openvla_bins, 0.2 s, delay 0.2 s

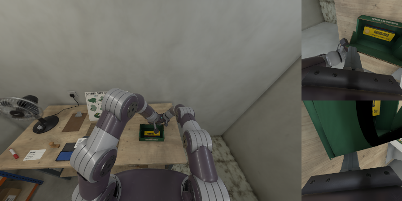R 68 219 961, -53 59 61, -85 -37 -38, 0. L 66 170 752, 37 46 81, -93 18 32, 0. Base. Camera 881, 0 -73 -69

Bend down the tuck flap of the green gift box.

128 128 128 128 128 128 0 128 136 131 127 128 128 0 128 128 128
